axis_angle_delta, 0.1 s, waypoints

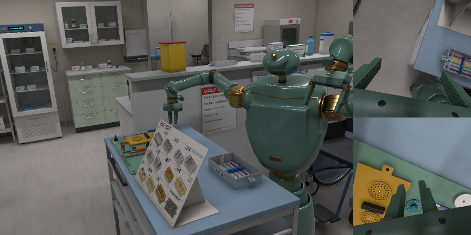R 194 -628 108, 6 2 -100, -14 99 1, 25. L 476 262 389, 41 -17 -89, -38 -93 1, 110. Base. Camera 1574 505 679, -75 -60 -29, -61 79 -5

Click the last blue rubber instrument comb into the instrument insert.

right position: -3.0 -7.0 -0.7; rotation: -0.01 0.00 -1.00 16.8
left position: 0.0 0.0 0.0
base: 0.0 0.0 0.1
